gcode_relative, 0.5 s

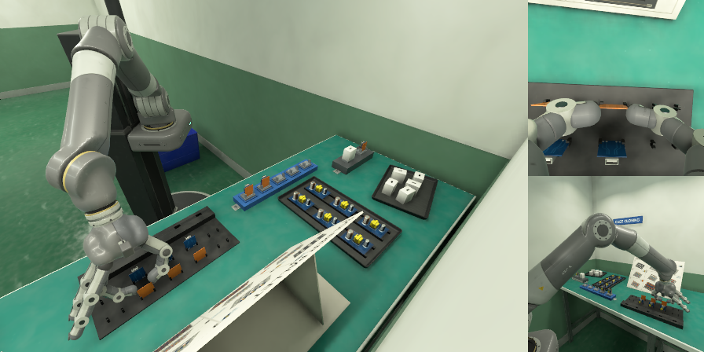R 257 -711 43, 23 -30 -93, -74 -67 3, 25, tips 0 -28 158, 30 124 158, 0 21 160, -30 124 158. Base. Camera 530 -987 564, 0 80 -61, 100 0 0

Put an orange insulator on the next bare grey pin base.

G91 G1 X12.0 Y15.7 Z72.7 A-0.3 B0.1 C0.0 S9.7
M100 (thumb) 0.0 1.3 -0.7
M100 (index) 0.0 -11.8 8.4
M100 (middle) 0.0 -1.2 -0.5
M100 (ring) 0.0 -11.7 8.3
